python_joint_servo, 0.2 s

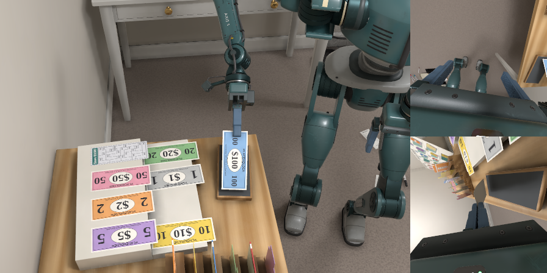R joints 81 121 -117 139 1 -13 -20, 338 -386 912, 85 15 -50, -49 -9 -86, 2. L joints 98 12 -84 93 99 -97 82, 416 -17 1018, 0 0 -100, 0 -100 0, 110. Torso joints 364. Base. Camera 1140 -305 1809, -65 -13 -75, -20 98 0
right.servo_j([1.417, 2.105, -2.039, 2.429, 0.021, -0.221, -0.343])
right.gripper.move(0.002)
left.servo_j([1.718, 0.212, -1.470, 1.621, 1.722, -1.693, 1.426])
left.gripper.move(0.110)
torso.move(0.364)
base.move(0.000, 0.000, 0.000)

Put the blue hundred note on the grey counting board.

right.servo_j([1.548, 2.126, -2.235, 2.400, -0.086, -0.221, -0.340])
right.gripper.move(0.000)
left.servo_j([1.718, 0.213, -1.470, 1.623, 1.722, -1.693, 1.427])
